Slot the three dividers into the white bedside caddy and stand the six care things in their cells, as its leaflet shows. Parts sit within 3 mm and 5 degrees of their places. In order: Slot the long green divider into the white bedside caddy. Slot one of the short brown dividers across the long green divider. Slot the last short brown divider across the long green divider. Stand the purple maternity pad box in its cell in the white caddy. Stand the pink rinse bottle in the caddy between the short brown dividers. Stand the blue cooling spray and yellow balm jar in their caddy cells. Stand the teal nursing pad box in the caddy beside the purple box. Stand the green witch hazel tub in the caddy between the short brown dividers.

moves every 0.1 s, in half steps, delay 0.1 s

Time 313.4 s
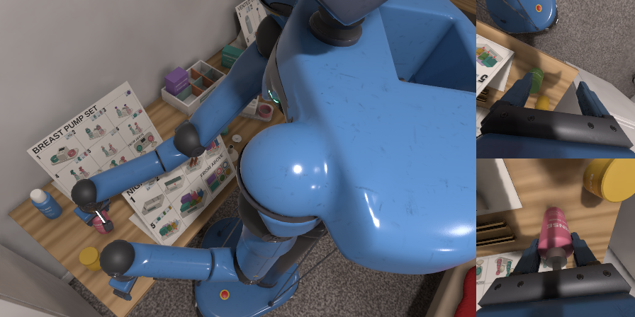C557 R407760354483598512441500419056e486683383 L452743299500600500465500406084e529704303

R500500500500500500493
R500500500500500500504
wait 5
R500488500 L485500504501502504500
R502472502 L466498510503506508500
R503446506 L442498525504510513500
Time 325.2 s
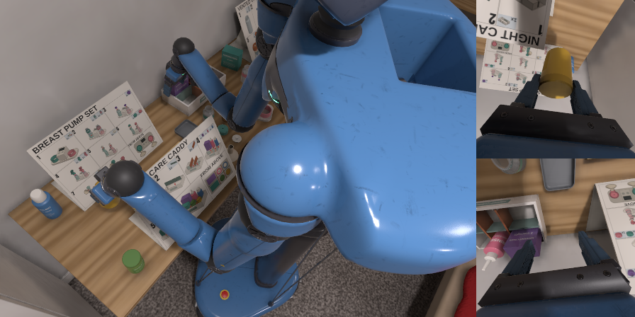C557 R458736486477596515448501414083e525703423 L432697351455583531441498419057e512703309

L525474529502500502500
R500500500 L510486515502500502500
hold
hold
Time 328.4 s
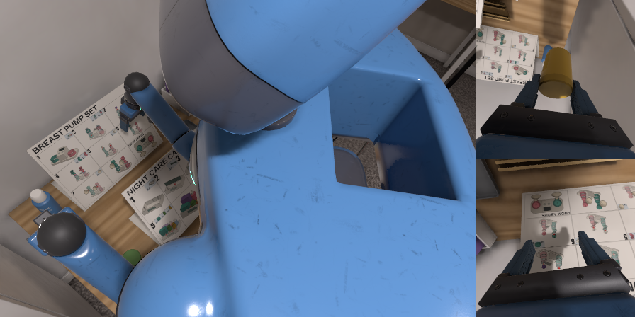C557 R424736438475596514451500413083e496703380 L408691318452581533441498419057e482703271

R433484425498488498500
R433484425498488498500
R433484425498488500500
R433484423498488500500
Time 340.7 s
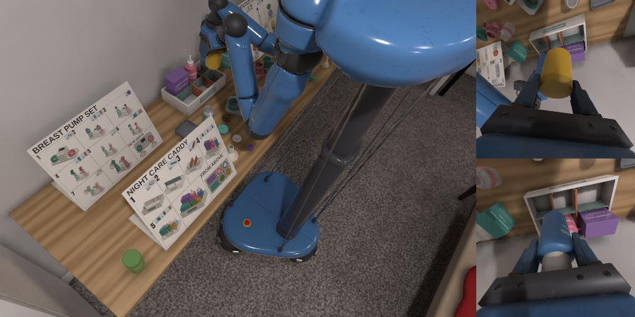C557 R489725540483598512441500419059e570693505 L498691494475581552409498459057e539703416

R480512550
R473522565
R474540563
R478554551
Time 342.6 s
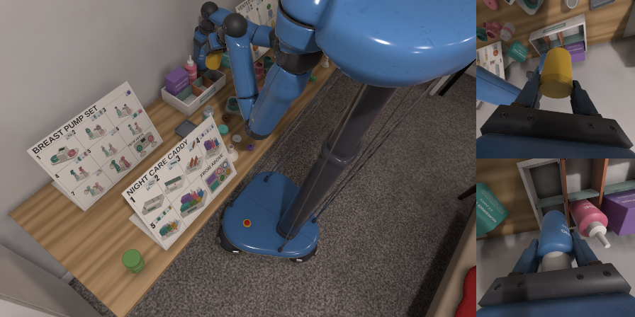C557 R481746558484598512441500419059e562686514 L498691494475581552409498459057e539703416

R503528501
R503550501
R501566502
R501562502
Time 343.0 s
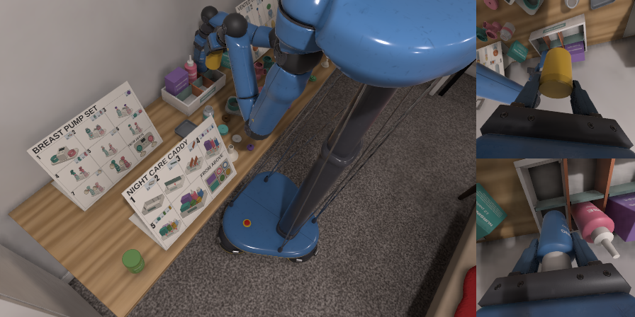C557 R482752559484598512441500419059e562686515 L498691494475581552409498459057e539703416

R500546500
R502528499
R502512499500500500510
R502502499500500500505
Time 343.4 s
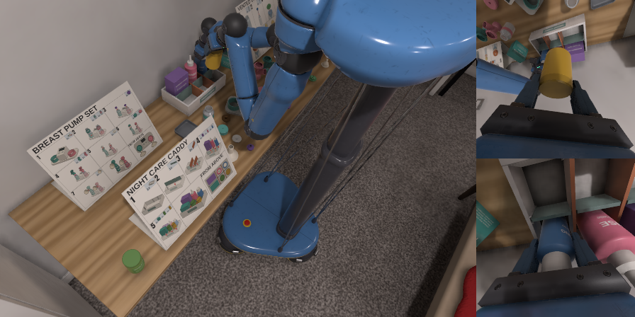C557 R482764559484598512441500419059e559684516 L498691494475581552409498459057e539703416

R502502499
hold
hold
hold
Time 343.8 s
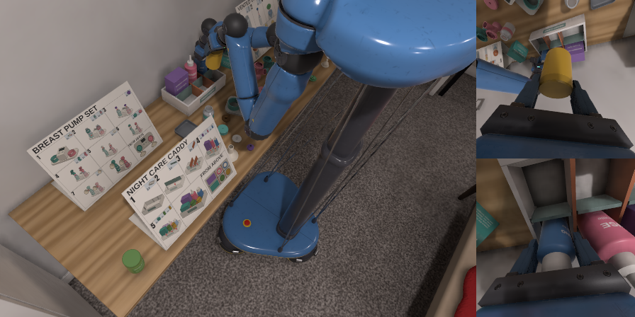C557 R482764559484598512441500419064e559683516 L498691494475581553409498459057e539703416

hold
hold
R502488499 L502506510
R500474500 L503516527497500499500
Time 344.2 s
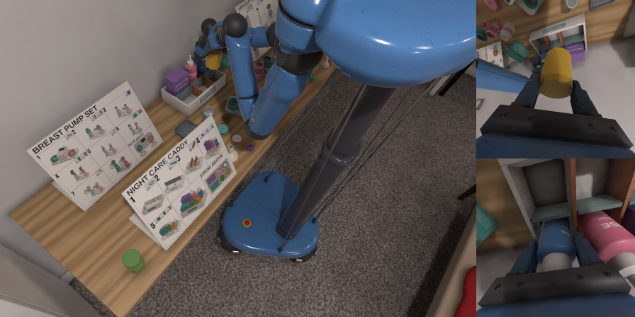C557 R482764559484598512441500419064e559683516 L498691494475581553409498459057e539703416

R500448500 L501532549495500498500
R503424503 L499544570494500496500
R513412510499498498500 L500552582492500497500
R525408518498496496504 L501554584492500497500
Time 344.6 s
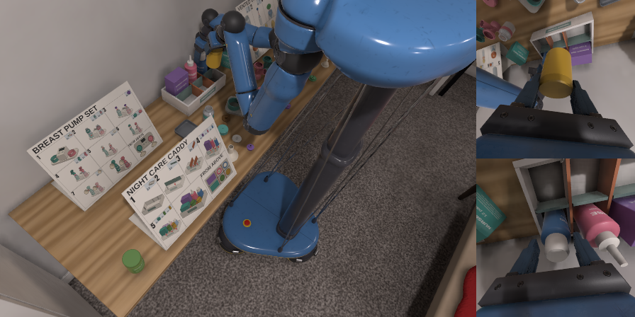C557 R483751559484598512442500419064e562686515 L498700506477584549409499459057e538702421

R545424531495492493500 L501554584494500496500
R562446545494488492508 L501554584493500494500
R576472557494486490500 L500558582493500494500
R585496562493486488509 L499560581494500496500
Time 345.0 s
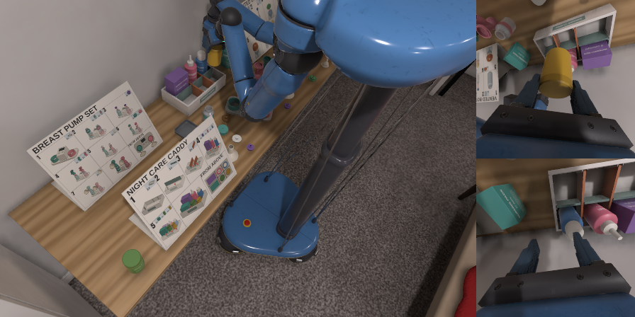C557 R493736567487599508447500415070e566688518 L498712525480588543409499459057e536698432

R585514564495484487500 L499566576495500498500
R584528560495484487500 L499572570495500498500
R577544554495486489500 L499580559495500498500
R566554548496488491500 L500582546497500497500
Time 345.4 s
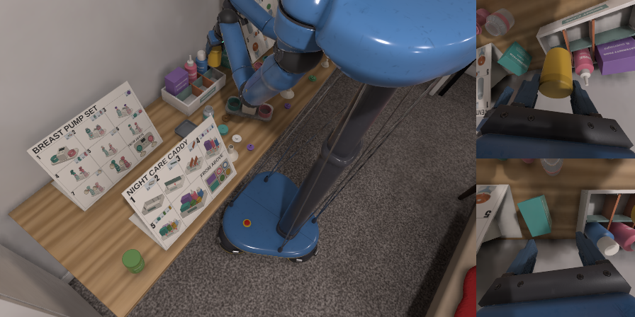C557 R512740581496600502458500409073e572688524 L498728542482590539409499459057e533693443

R547564534497492493500 L500580530
R527564519500496496500 L500572515499500498500
R511546506 L500550504
R503526501 L499526498
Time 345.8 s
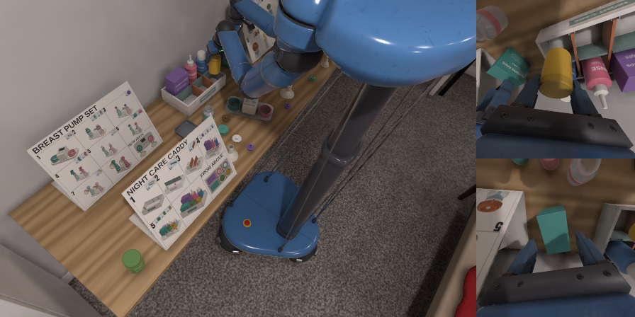C557 R521754587500600500463500407073e575687528 L498745548483591537409500459057e532689450

R500510500 L499510498
R502500499500500500500
hold
hold
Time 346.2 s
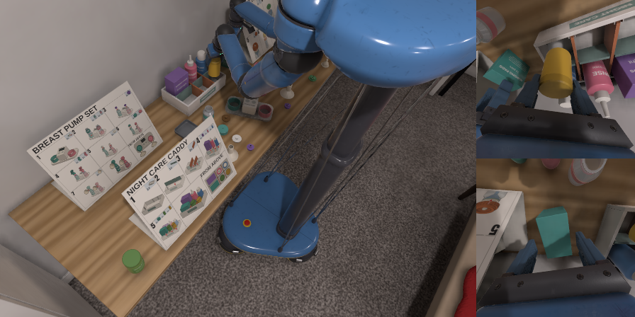C557 R521757587500600500463500407073e575687529 L498748548483591537409500459057e532689450

L500512500
R499500498 L499528503
L499552503
L500568500
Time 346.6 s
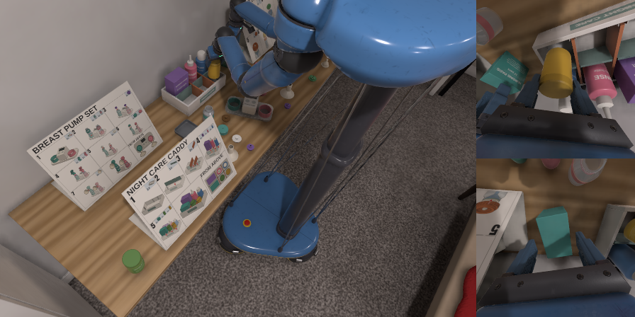C557 R521757587500600500463500407073e575687529 L498752548483591537409500459057e532688451

L501564497
L500546500
L500528500
L501514497500500500510
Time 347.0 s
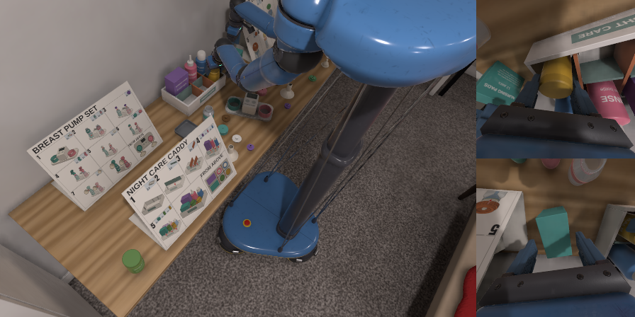C557 R521757587500600500463500407073e575687529 L498765548483591537409500459057e531686454

L501504497500500500505
hold
hold
hold
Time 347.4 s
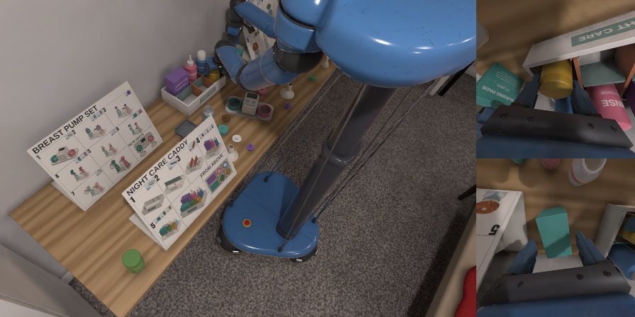C557 R521757587500600500463500407073e575687529 L498766548483591537409500459062e530685455

hold
hold
L500498500
hold
hold
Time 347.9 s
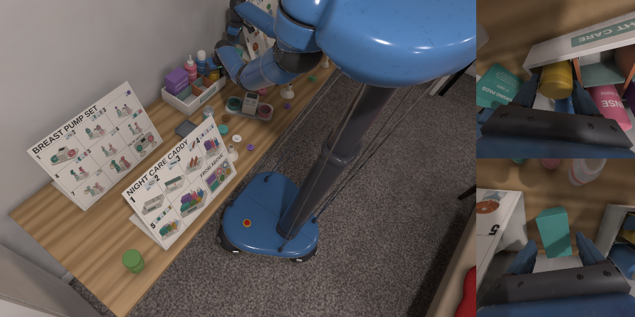C557 R521757587500600500463500407073e575687529 L498766548483591537409500459062e530685455

hold
R500512500500500500497
R500524500
R499534498
R497538499
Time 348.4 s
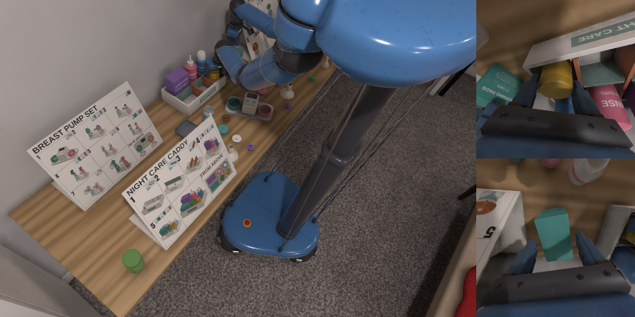C557 R521760587500600500463500407073e574687529 L498766548483591537409500459062e530685455

R498530501
R500516500501500502497
R500506500
R500500500500500500497
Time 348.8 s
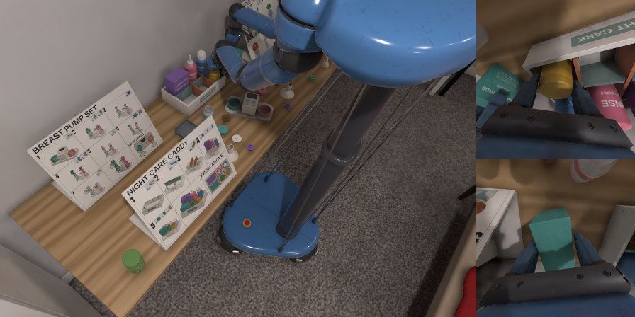C557 R521766587500600500463500407067e573685530 L498767548483591537409500459062e530685455

R500498500
R502500499500500500497
hold
R500500500500500500497
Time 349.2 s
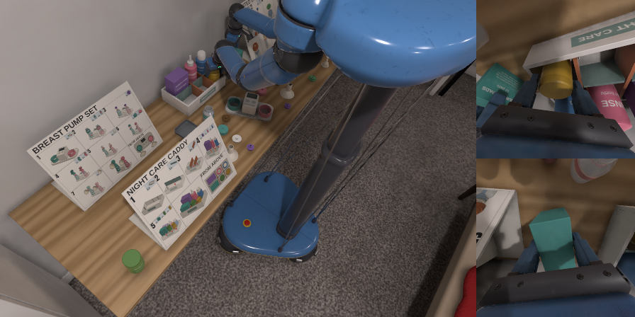C557 R521766587500600500463500407061e573685531 L498766548483591537409500459062e530685455

hold
R499498498500500500497
hold
hold
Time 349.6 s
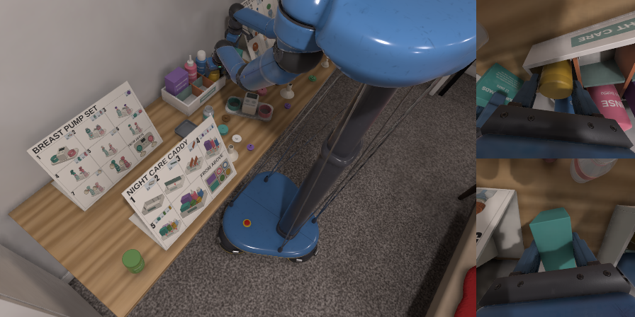C557 R521766587500600500463500407057e573685531 L498766548483591537409500459062e530685455

hold
R500488500500500500497 L500488500
R499472498 L499474498
R498444494500498500500 L495450489500498500500
R495420489500494500500 L491432473497496499503
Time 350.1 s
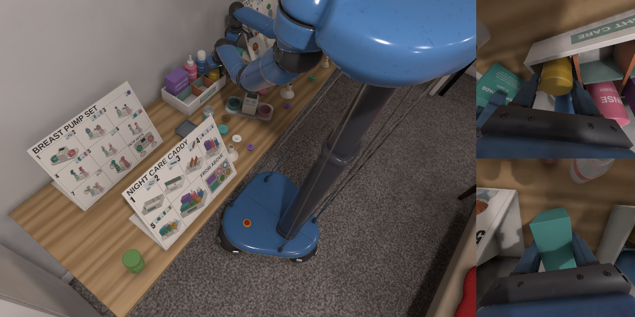C557 R521763587500600500463500407056e573686530 L497764548483591537409500459062e531686454

R489404479500490500500 L483432449495492498500
R480400467500484500500 L473442425494488496506
R471406451500478500500 L466456408494484496500
R464416439500472500500 L461470402492482497503
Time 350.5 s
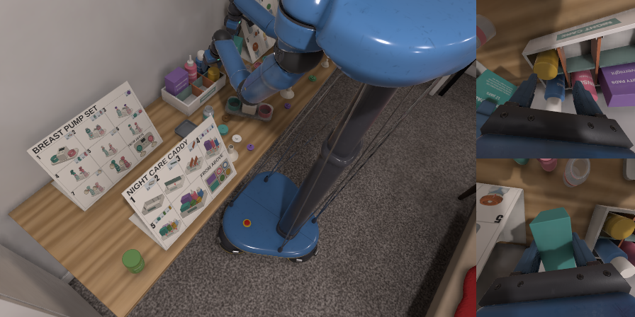C557 R518744583499600500470500405056e574688526 L494750538483593534411500454068e532693443

R457430434500466500500 L459482398490482496500
R453442429500464500500 L460486395491482493504
R452454427503464501500 L460490395491482493500
R452464427504462505500 L460492395491482495504
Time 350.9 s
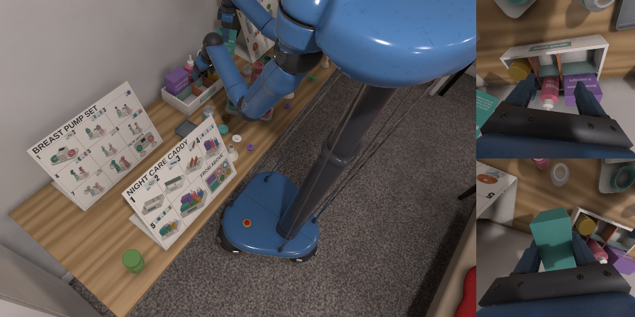C557 R509728569499600501494501400056e571689520 L485744516482595526418501442075e532698430

R454474426502462506500 L462496394491482495500
R453478424502464506500 L461498393491482493504
R453484424502464504500 L462498394491480493500
R451488425500462500500 L460500395492480492500
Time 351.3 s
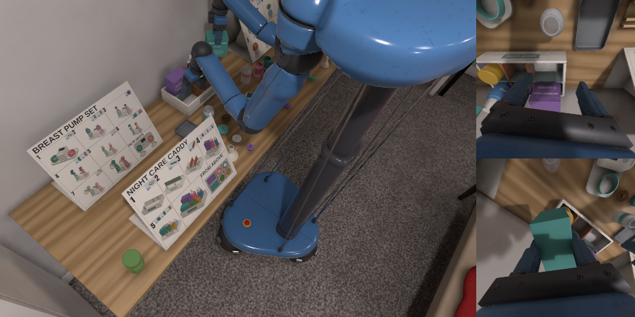C557 R498722552495600503522504403056e567689514 L476743493484597518427500432083e533701420

R450492423499462498500 L460500395492482492500
R452496422499462498500 L460502395492482492500
R455502424500462496500 L462502394493482494500
R456508427500464494500 L462500394492482492500
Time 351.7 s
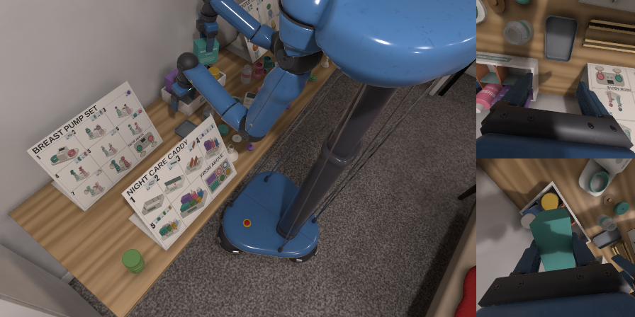C557 R487720535495600502549504413056e561687508 L467743470488599511437501422083e534703413

R456520427498466494500 L462498394492482492500
R457534429498466494500 L462500394492480492500
R463554438498468496500 L463502396492480492500
R468572449500474500500 L461500397494482492500
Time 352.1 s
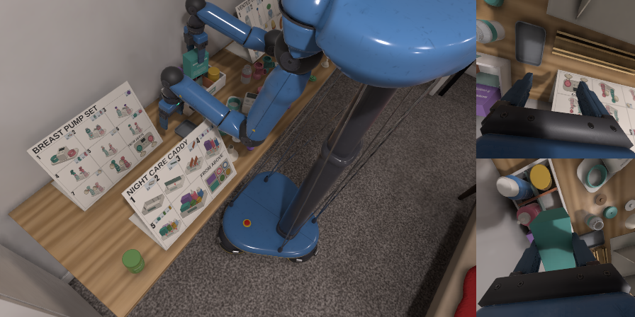C557 R477725519500600500571500430056e554683502 L459743447492600505449501414083e533703409

R479582465501482502500 L462500399494482492500
R490576482499490503500 L466498408495484493500
R498554494 L476498432496488495500
R500530500 L484498457497492497500
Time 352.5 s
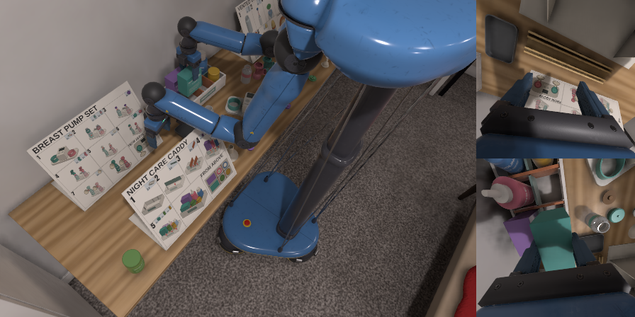C557 R472742511500600500581500441056e551682499 L451743425498600502460501408083e528702406

R501512502 L493500479
hold
hold
hold
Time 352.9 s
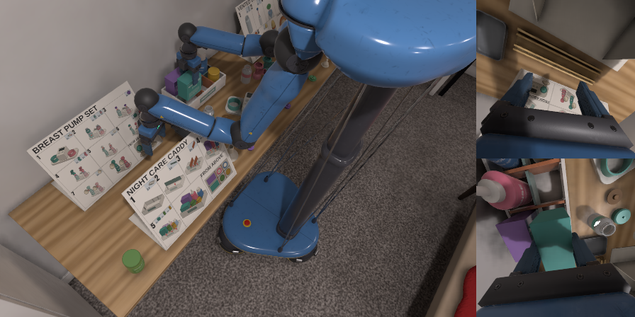C557 R472746511500600500581500441056e551682499 L449743419500600500464500407083e526702406

R500512500
R500530500
R500554500
R500568500
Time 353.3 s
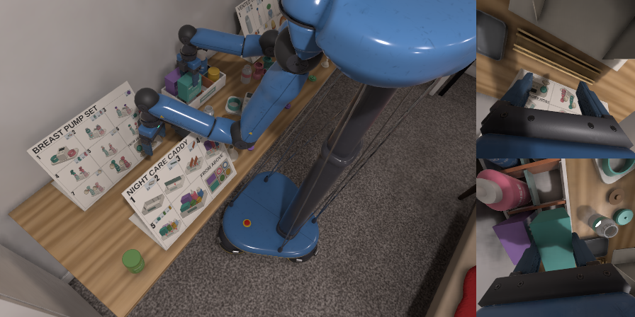C557 R472749511500600500581500441056e551681499 L449743419499600500464500407083e526702406

R502562499
R500546500
R500528500
R500512500500500500506
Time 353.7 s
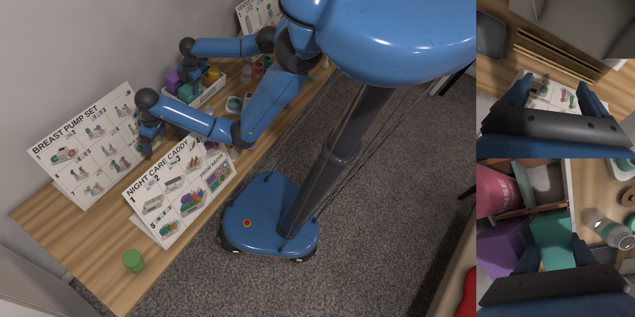C557 R472763511500600500581500441056e547678499 L449743420499600500464500407083e526702406

R502504499
hold
hold
R500500500
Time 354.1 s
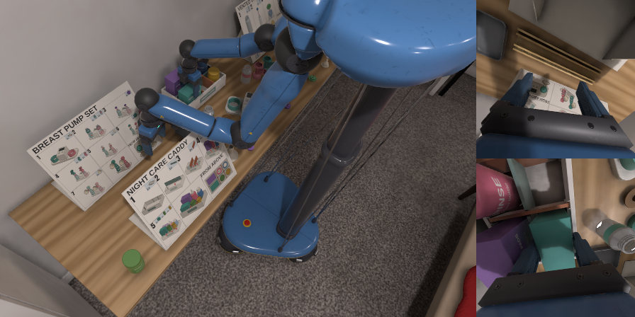C557 R472764511500600500581500441062e546676500 L449743420499600500464500407083e526702406

hold
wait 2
R500490500 L495494487
R503476501 L484486472501500502500
R510454504 L473476451502500504500
